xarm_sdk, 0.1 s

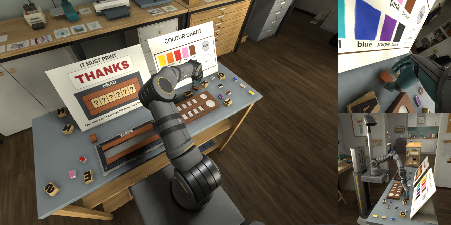R 505 -356 38, 0 0 -100, 42 -91 0, 38, tips 12 13 105, 18 64 105, 3 64 105. Base. Camera 4 121 666, 51 -30 -80, -50 -86 0
arm.set_servo_cartesian([505.0, -356.3, 37.7, 179.8, 0.1, 25.1])
arm.set_gripper_position(404)
arm.move_thumb(12.4, 13.4, 104.7)
arm.move_index(17.8, 64.2, 105.2)
arm.move_middle(3.3, 64.4, 105.2)
base.move(0.0, 0.0, 0.0)

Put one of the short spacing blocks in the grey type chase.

arm.set_servo_cartesian([503.7, -356.4, 21.4, 180.1, -0.3, 24.6])
arm.set_gripper_position(318)
arm.move_thumb(12.4, 18.4, 104.7)
arm.move_index(17.8, 59.2, 105.2)
arm.move_middle(3.3, 59.4, 105.2)
base.move(0.0, 0.1, 0.0)
